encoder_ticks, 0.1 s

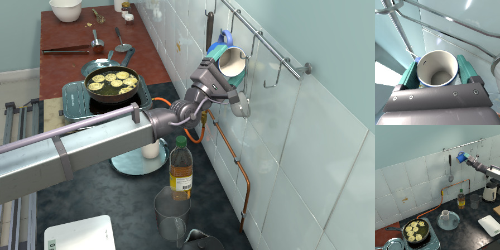R joints -14 178 178 -26 30 -90, 929 257 607, 79 42 46, 58 -24 -78, 78. Torso joints 854. Base. Camera 573 -504 1084, 24 73 -64, 96 -29 2
1891,178,178,1754,2394,1025,78,854,0,0,2048

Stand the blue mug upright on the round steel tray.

1893,181,181,1758,2413,1022,69,855,0,0,2048
